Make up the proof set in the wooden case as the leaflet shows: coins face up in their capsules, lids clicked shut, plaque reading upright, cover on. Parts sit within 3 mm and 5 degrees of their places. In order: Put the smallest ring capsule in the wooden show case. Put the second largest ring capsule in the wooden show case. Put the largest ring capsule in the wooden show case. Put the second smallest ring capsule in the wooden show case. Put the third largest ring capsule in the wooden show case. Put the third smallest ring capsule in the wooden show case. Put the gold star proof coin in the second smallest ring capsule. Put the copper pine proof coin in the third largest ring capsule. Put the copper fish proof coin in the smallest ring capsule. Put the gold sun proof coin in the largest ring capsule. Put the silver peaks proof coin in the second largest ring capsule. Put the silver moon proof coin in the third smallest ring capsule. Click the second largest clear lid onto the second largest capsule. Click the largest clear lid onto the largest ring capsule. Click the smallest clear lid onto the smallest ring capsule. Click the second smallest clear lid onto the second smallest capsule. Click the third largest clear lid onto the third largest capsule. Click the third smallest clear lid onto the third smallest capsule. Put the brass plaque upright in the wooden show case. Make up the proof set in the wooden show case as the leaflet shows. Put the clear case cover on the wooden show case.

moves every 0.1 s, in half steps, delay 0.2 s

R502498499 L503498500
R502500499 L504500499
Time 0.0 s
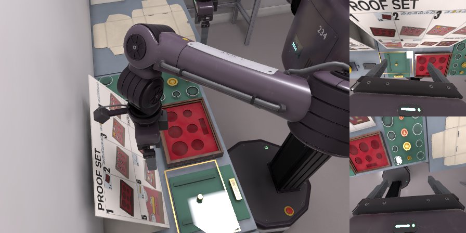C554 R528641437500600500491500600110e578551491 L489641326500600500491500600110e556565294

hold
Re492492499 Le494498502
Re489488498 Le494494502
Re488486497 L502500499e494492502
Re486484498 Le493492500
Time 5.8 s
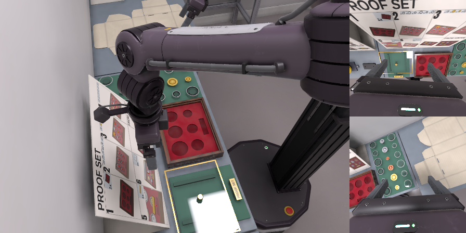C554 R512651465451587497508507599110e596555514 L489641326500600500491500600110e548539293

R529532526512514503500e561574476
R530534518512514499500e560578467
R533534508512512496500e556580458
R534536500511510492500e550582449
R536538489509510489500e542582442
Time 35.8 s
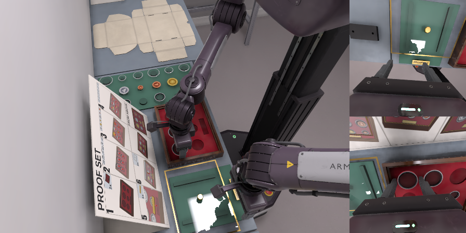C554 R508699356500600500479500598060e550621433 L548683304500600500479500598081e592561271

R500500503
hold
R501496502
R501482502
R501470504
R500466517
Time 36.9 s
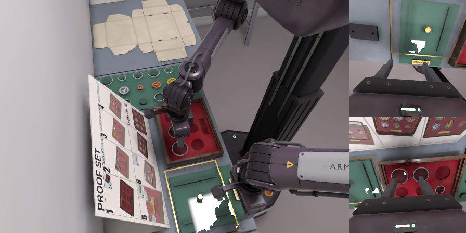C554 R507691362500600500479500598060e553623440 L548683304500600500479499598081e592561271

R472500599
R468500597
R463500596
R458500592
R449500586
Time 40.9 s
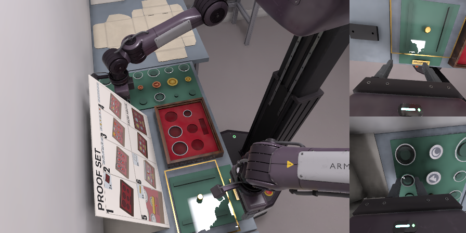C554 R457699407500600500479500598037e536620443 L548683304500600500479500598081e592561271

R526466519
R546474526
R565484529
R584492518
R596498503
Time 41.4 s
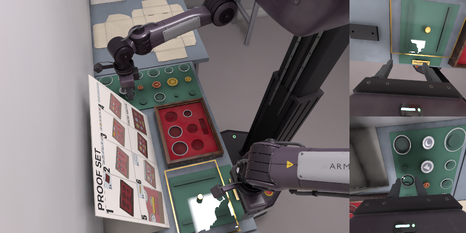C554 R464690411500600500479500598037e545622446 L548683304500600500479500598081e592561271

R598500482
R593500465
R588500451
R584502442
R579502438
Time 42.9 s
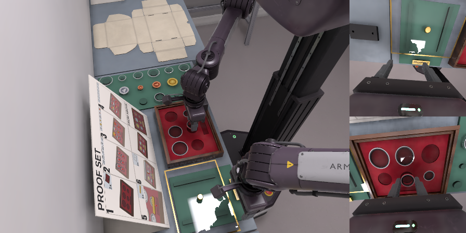C554 R520694376500600501479499598037e562623456 L548683304500600500479500598081e592561271

hold
hold
hold
R500504503
R500510503
R501512502
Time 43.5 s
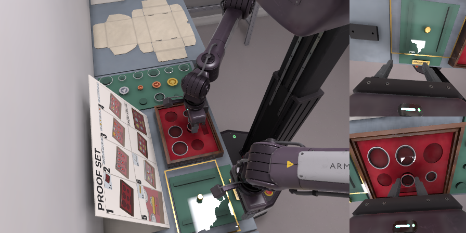C554 R520696376500600500479500598037e562624455 L548683304500600500479500598081e592561271

R501510502
R502506503
R502502503
hold
R500500503
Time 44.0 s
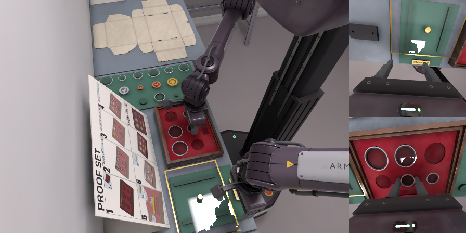C554 R520698376500600500479500598037e562624454 L548683304500600500479500598081e592561271

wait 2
R501500502500500500510
R501500502498500501507
hold
R502498503
hold
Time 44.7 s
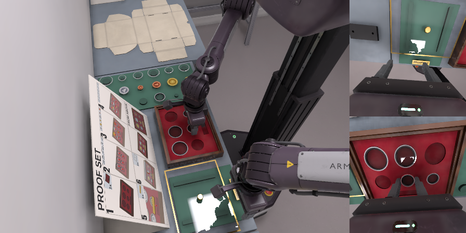C554 R520699376500600500479500598037e562624454 L548683304500600500479500598081e592561271

hold
hold
hold
R501484502
R501468504
R493464515
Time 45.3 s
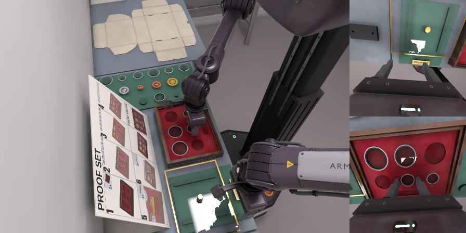C554 R520698376500600500479500598044e562624455 L548683304500600500479500598081e592561271

R484468529500500500513
R471478548
R458486565
R444492577
R434498582
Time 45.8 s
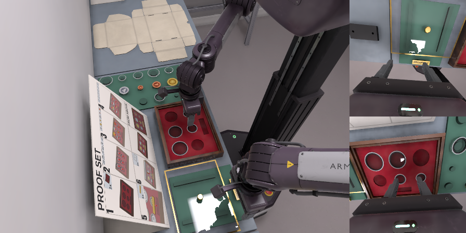C554 R517691382500600500479500598050e564623459 L548683304500600500479499598081e592561271

R425500581
R419500576
R413498567
R407498559
R402498548
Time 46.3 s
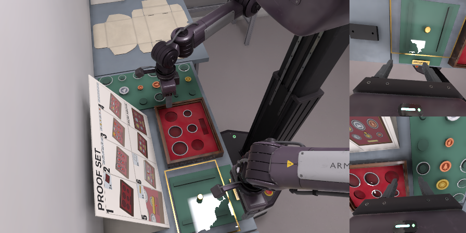C554 R495690405500600500479500598057e569623458 L548683304500600500479500598081e592561271

R400498535
R395498519
R392498501
R393498485
R398498475
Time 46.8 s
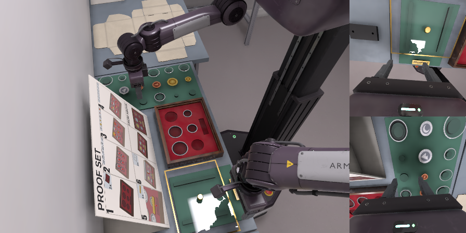C554 R467690414500600500479501598057e553624448 L548683304500600500479500598081e592561271

R413500469
R429504467
R454510474
R474512484
R491514494
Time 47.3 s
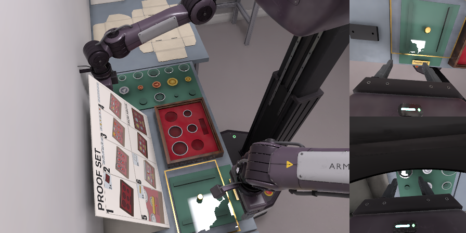C554 R442691406500600500479500598057e526616440 L548683304500600500479500598081e592561271

R498512501
hold
R501500502
hold
hold
R502508503
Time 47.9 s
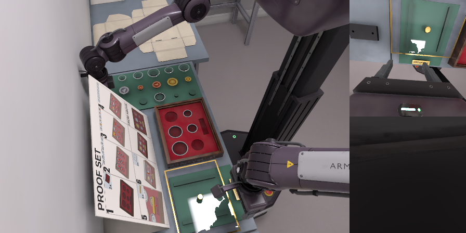C554 R440694404500600500479500598057e521612437 L548683304500600500479500598081e592561271

R502518503
R502518503
R501514502
R504510502
R503504500
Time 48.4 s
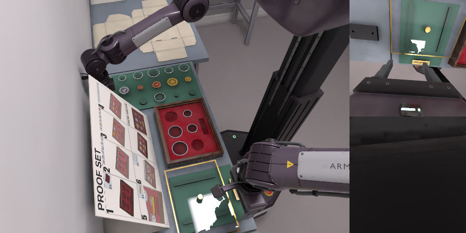C554 R440697404500600500479500598057e519612437 L548683304500600500479500598081e592561271

hold
hold
R502498503500500500480
hold
hold
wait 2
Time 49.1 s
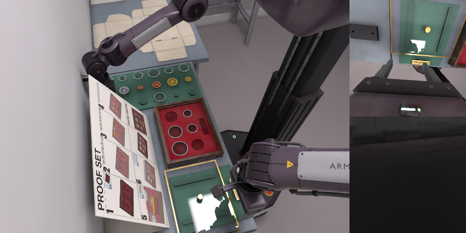C554 R440699404500600500479500598057e519611436 L548683304500600500479500598081e592561271

hold
hold
hold
R501482502
R502466503
R514462509
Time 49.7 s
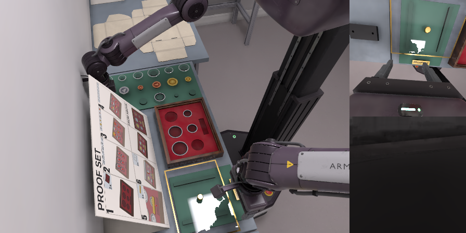C554 R440699404500600500479500598046e519611436 L548683304500600500479500598081e592561271

R532466517
R551474527
R572484535
R590494536
R603498534
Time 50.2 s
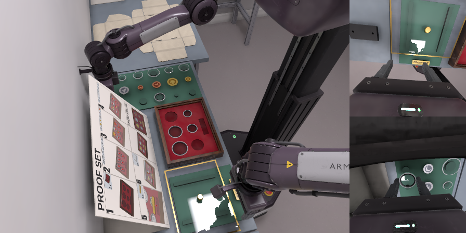C554 R446690407499600500479500598046e529617441 L548683304500600500479499598081e592561271

R611500524
R612502508
R608502486
R604502467
R592500446
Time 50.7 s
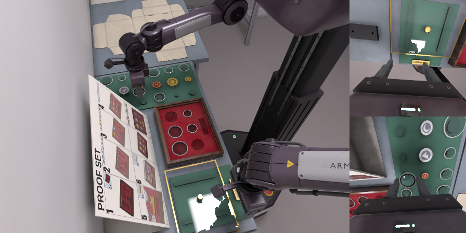C554 R474689413499600500479500598046e556624450 L549682304500600500479500598081e592561271

R580500430
R562504428
R543510437
R527516451
R515520470
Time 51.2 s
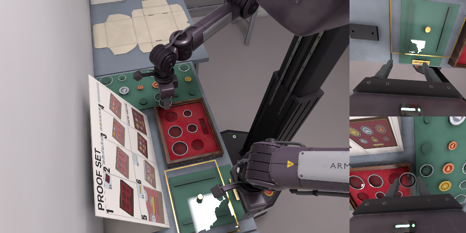C554 R497690398500600500479500598046e565623457 L548683304500600500479499598081e592561271

R508520487
R504516499
R501508502
hold
hold
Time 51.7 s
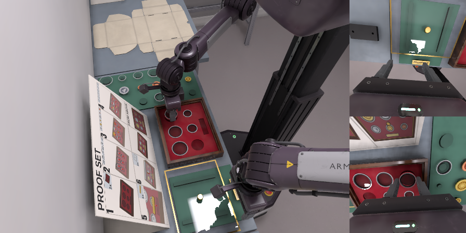C554 R501695390500600500479500598046e563623455 L548683304500600500479500598081e592561271

hold
R502504503e491500501
R502510503
R501512504
R501510502
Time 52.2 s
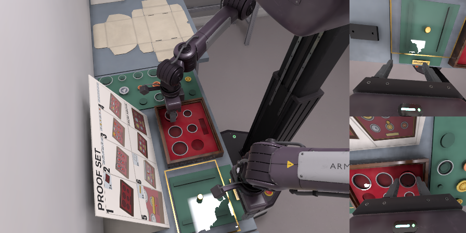C554 R501696390500600500479500598046e562623455 L548683304500600500479500598081e592561271

R501506502
R501504502
hold
hold
hold
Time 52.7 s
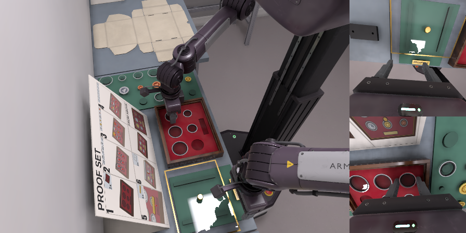C554 R501699390500600500479500598046e562623455 L548683304500600500479500598081e592561271

R502500503500500500510
R502500503500500500507
hold
R500498503
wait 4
R501484502
R501468504
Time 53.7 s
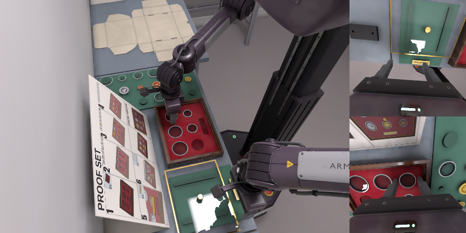C554 R501699390500600500479500598053e562623455 L548683304500600500479500598081e592561271

R496464518
R487468534
R475476557
R467486578
R465496582
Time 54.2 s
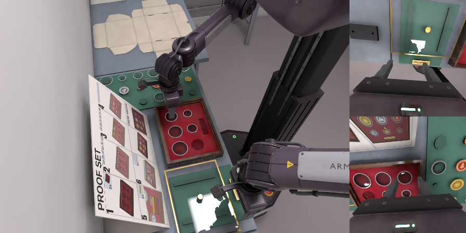C554 R500691393500600500479500598053e564623456 L548683304500600500479499598081e592561271

R466506576
R475512557
R485516538
R494514519
R499512506
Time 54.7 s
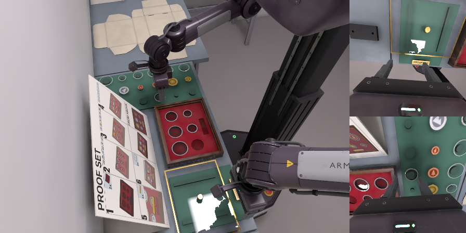C554 R491691413500600500479500598053e569623457 L548682304500600500479500598081e592561271

R500508503
hold
hold
hold
R501508502
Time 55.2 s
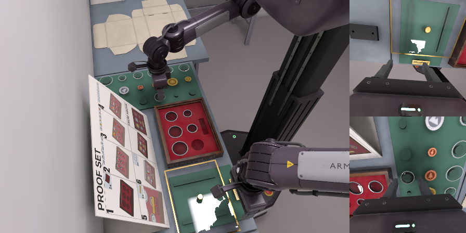C554 R490694415500600500479500598053e568623457 L548683304500600500479500598081e592561271

R503518500
R501520502
R501516502
R501510502
R502506503
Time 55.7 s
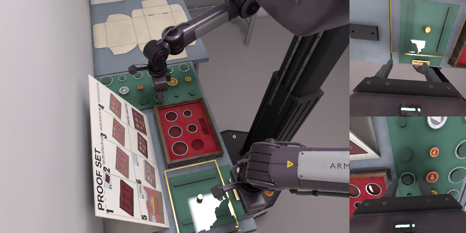C554 R490698415500600500479500598053e567623457 L548683304500600500479500598081e592561271

hold
hold
R501500502500500500480
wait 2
R501498502
hold
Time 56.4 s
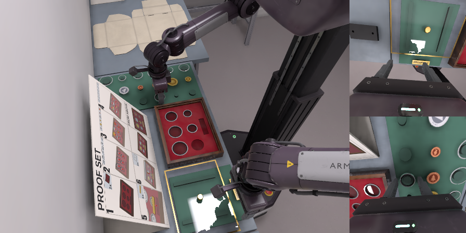C554 R490699415500600500479500598053e567623457 L548683304500600500479500598081e592561271

hold
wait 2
R501482502
R503466500
R509464491
R515468479
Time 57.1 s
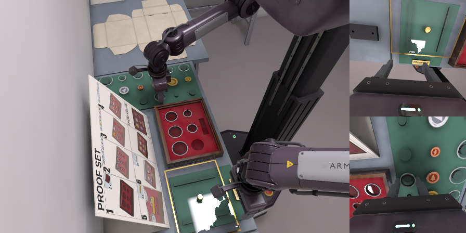C554 R490698415500600500479500598042e567623457 L548683304500600500479500598081e592561271

R526474461
R536482447
R544492431
R550498422
R553500420
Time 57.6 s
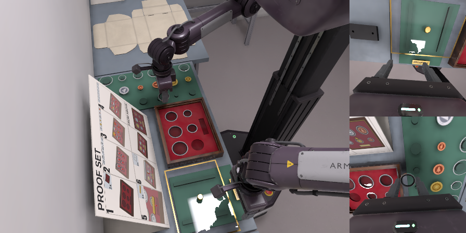C554 R496690406500600500479500598042e569623458 L548683304500600500479500598081e592561271

R552500418
R552498418
R553498420
R553498420
R552500421
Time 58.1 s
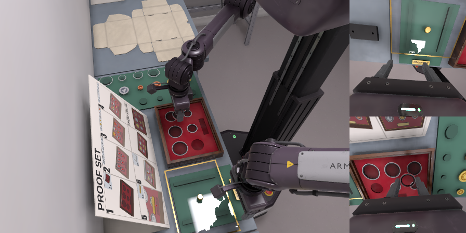C554 R508690385500600501479499598042e562623456 L548683304500600500479500598081e592561271

R546502430
R537506442
R527514459
R518518477
R509518491
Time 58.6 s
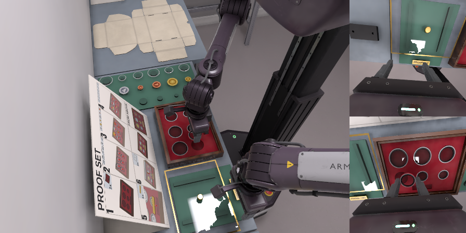C554 R522691362500600501479499598042e557624445 L548683304500600500479500598081e592561271

R503516500
hold
R501502502
hold
hold
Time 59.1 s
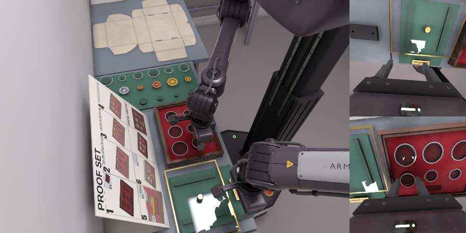C554 R524695359500600500479500598042e557623442 L548683304500600500479500598081e592561271

R500504503
R500510503
R501512502
R501508502
R501506502
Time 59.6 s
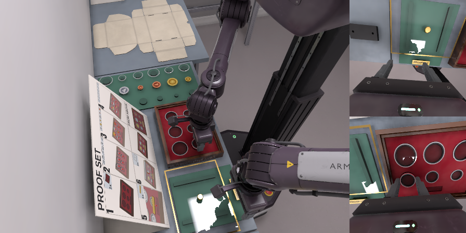C554 R524697359500600500479500598042e557623442 L548683304500600500479500598081e592561271

R500504503
hold
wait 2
R502500503500502500510
R502500503500502500507
hold
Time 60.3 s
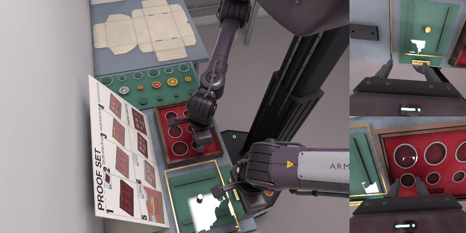C554 R524698359500600500479500598042e556623441 L548683304500600500479500598081e592561271

R501498502
hold
hold
hold
hold
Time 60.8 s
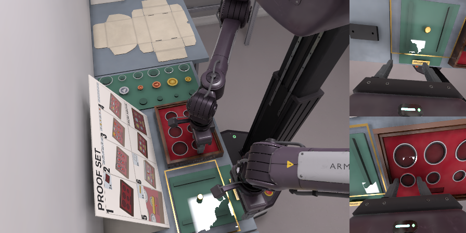C554 R524699359500600500480500598049e557623441 L548683304500600500479500598081e592561271

R501484502
R501468504
R500464517500496500500
R501468532500492500489
R499476553500490500500
R496486574500488500500
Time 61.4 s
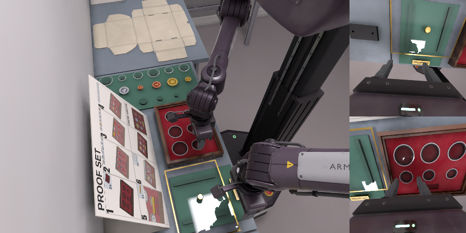C554 R524693360500600500478500598049e557623444 L548683304500600500479499598081e592561271

R497494591500488500500
R496498601500488500500
R494500605500488500500
R494500605500488500500
R494500605500490500500
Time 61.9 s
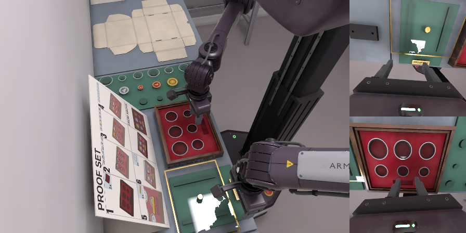C554 R523690384500600500467500594038e564623461 L548682304500600500479500598081e592561271

R494500605500490500500
R496500604500488500500
R494500605503488500500
R493500603501488502500
R495500602500488500500e559476492
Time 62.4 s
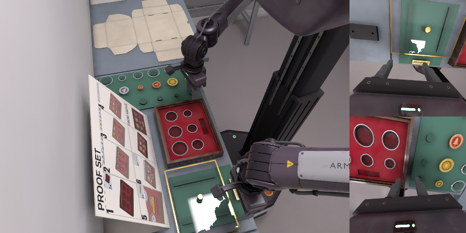C554 R521690412500600499456501590038e582616475 L548683304500600500479500598081e592561271

R496504594500488500500e546482485
R494508578501488502500e533488481
R498516556502490499500e516496488
R500520534502490499500e498500501
R499518516500492500500
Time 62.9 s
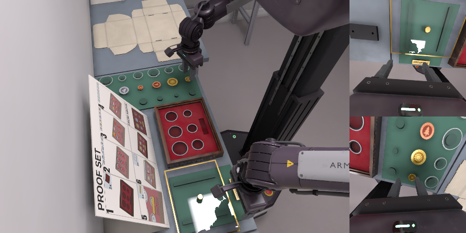C554 R520691437500600500446500584038e596609472 L548683304500600500479500598081e592561271

R500516507500494500500
hold
hold
R501500502
hold
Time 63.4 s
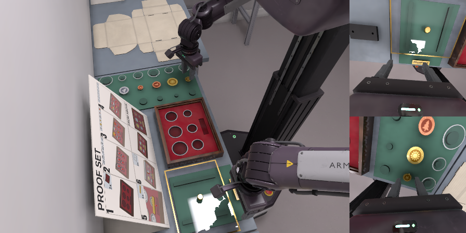C554 R519695440500600500442500581038e596610473 L548683304500600500479500598081e592561271

hold
hold
hold
R502500499
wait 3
R502510503
R502520503
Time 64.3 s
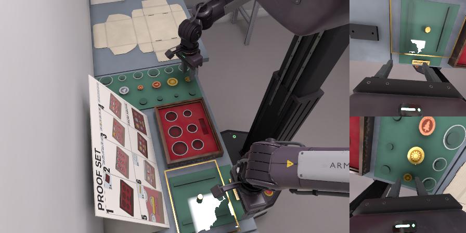C554 R519695439500600500442500581038e595610474 L548683304500600500479500598081e592561271

R502522503
R500516503
R501510502
R501506502
hold
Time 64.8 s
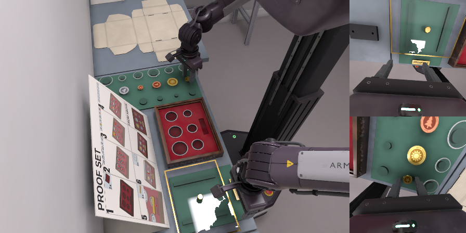C554 R519699439500600500442500581038e593610476 L548683304500600500479500598081e592561271

R501500502
R501500502500500500480
hold
hold
hold
hold
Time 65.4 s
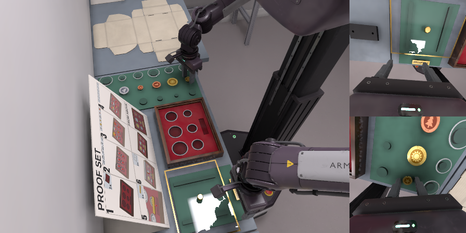C554 R519700439500600500442500581037e593610476 L548683304500600500479500598081e592561271

hold
hold
R501498502500500500490
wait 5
R502482503
R503464500
R502460489500508500500
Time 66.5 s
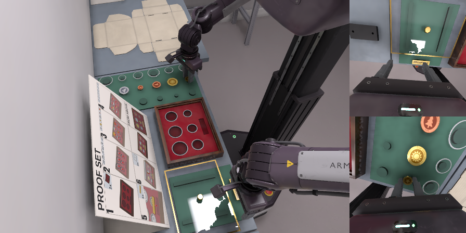C554 R519700439501600500441500581026e593610476 L548683304500600500479500598081e592561271

R501464474500516500500
R502474454500522500500
R502482437500526500500
R500490421500528500500
R502498410498528501500
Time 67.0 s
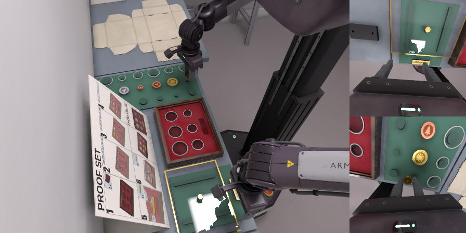C554 R520690431500600500453500588026e595610473 L549683304500600500479500598081e592561271

R502500407498526501500
R503500409500526500500
R502500407500528500500
R504498406498528501500
R504498406497528500500
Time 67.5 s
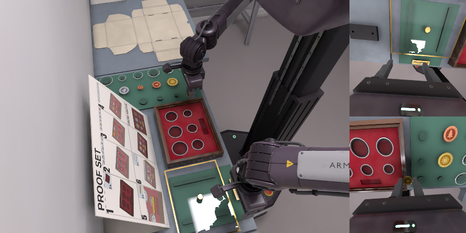C554 R520690406500600501478499598026e580616474 L548683304500600500479500598081e592561271

R503500409497528500500
R502502420500526500500
R501508433500526500500
R501516453498528501500
R503520473498526501500
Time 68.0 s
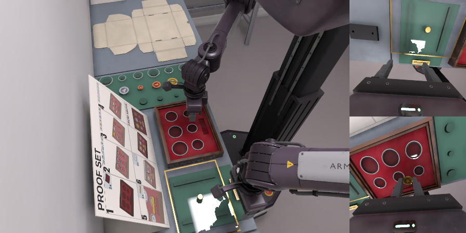C554 R520691382500600501505499600026e565623461 L548683304500600500479500598081e592561271

R503520490498520501500
R502518499500514500500
hold
R500502503
hold
